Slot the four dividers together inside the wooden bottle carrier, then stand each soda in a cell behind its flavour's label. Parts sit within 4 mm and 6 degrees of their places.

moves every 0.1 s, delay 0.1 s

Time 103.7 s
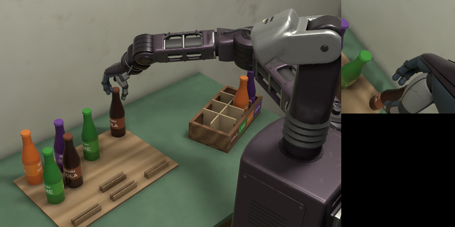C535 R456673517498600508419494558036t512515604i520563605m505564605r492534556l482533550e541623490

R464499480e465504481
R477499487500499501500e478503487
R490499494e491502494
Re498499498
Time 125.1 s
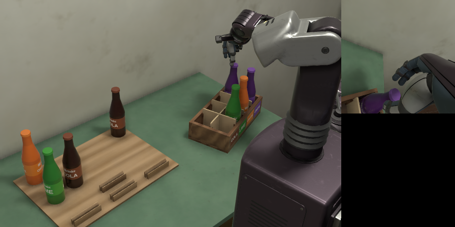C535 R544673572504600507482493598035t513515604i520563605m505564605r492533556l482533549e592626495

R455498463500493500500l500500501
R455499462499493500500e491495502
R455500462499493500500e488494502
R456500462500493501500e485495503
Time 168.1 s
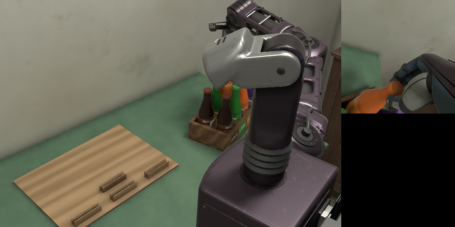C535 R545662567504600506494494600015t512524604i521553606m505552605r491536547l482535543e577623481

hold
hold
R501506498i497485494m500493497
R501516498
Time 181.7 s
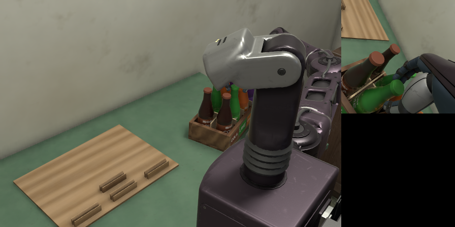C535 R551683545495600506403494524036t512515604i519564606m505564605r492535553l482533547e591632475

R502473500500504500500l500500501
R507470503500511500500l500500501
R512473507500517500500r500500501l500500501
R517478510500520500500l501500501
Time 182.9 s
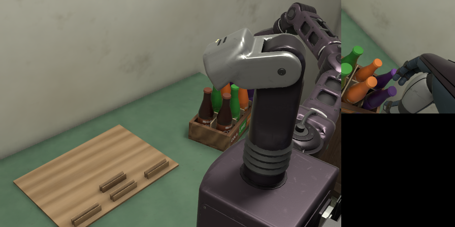C535 R570663558499600508434494575036t512515604i519564606m505564605r491534556l482533550e595629473

hold
hold
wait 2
R500500499
hold
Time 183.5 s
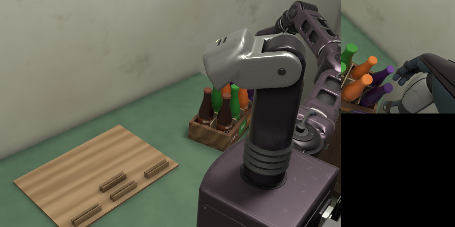C535 R570662558499600508436494576036t512515604i519564606m505564605r491534556l482533550e595629473

R499500499
hold
hold
hold
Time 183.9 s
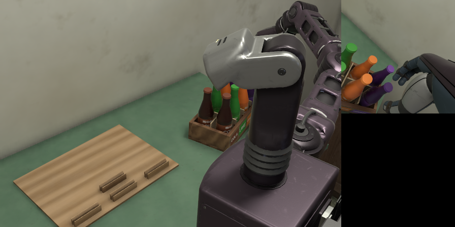C535 R571663558499600508436494576036t512515604i519564606m505564605r491534556l482533550e594629473

hold
hold
hold
hold
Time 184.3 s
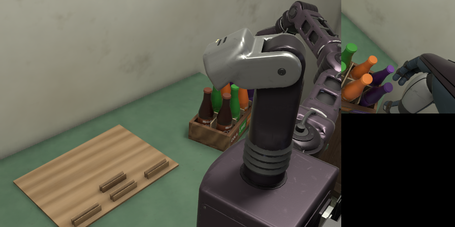C535 R571663558499600508436494576036t512515604i519564606m505564605r491534556l482533550e594629473

done
